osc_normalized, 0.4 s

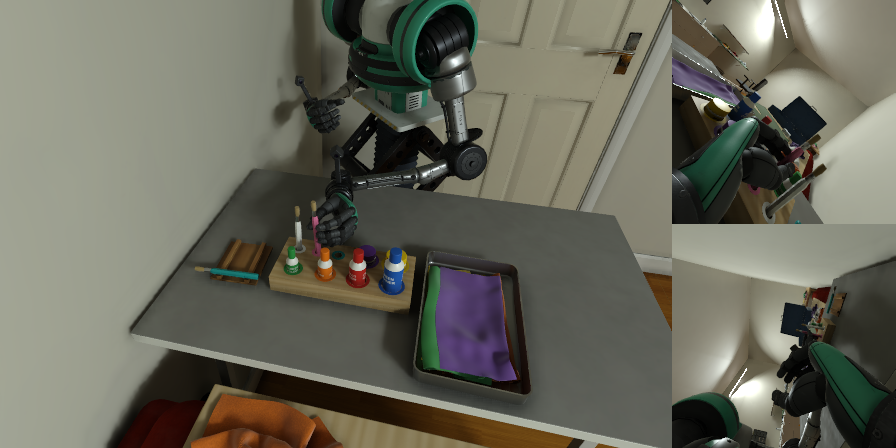R 216 53 196, -39 78 48, 85 51 -14, 18, tips 15 30 125, 21 63 125, 4 63 125, -13 63 121, -28 66 110. L 428 406 106, 92 40 3, 40 -91 -15, 8, tips 15 -35 124, 21 -59 125, 4 -57 125, -12 -55 121, -27 -55 109. Base. Camera 685 1017 630, -35 -71 -61, -90 43 1

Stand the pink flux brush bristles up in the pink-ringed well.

[0.000, 0.000, 0.000, 0.000, 0.000, 0.000, 0.63, 0.000, 0.000, 0.000, 0.000, 0.000, 0.000, 0.000, 0.000, 0.000, 0.000, 0.000, 0.000, 0.000, 0.000, 0.000, -0.002, 0.002, -0.048, 0.000, 0.000, 0.000, 1.00, 0.000, 0.000, 0.000, 0.000, 0.000, 0.000, 0.000, 0.000, 0.000, 0.000, 0.000, 0.000, 0.000, 0.000, 0.000, 0.000, 0.000, 0.000]
